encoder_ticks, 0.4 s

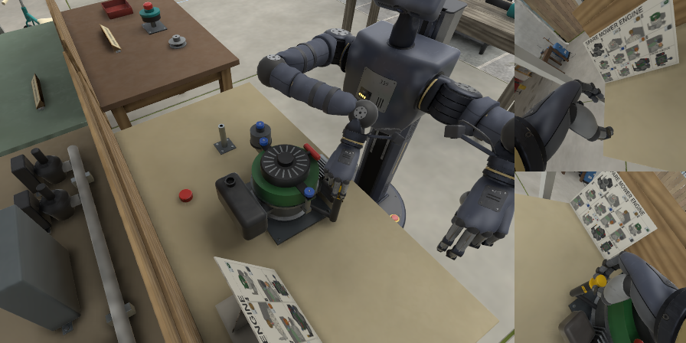R joints 99 -2 -89 101 58 -83 82, 450 167 927, 7 0 -100, 92 38 6, 9, tips 16 35 123, 24 60 125, 7 58 125, -10 43 56, -22 41 51. L joints 108 82 -72 110 79 -96 41, 460 440 1073, 0 0 -100, -96 -29 0, 63, tips 15 -8 124, 24 -85 125, 6 -85 125, -10 -40 66, -21 -39 60. Torso joints 570. Base. Camera 933 450 1639, -37 -53 -76, -78 62 -4
3171,2026,1030,3195,2711,1098,2986,9,16,35,123,24,60,125,7,58,125,-10,43,56,-22,41,51,3282,2982,1226,3299,2948,956,2512,63,15,-8,124,24,-85,125,6,-85,125,-10,-40,66,-21,-39,60,570,0,0,2048

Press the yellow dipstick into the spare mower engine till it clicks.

3172,2027,1031,3195,2711,1098,2986,17,16,30,124,25,65,125,7,63,125,-10,42,56,-21,41,51,3281,2983,1225,3300,2948,957,2512,63,15,-8,124,24,-86,125,6,-86,125,-10,-40,66,-21,-39,59,570,0,0,2048
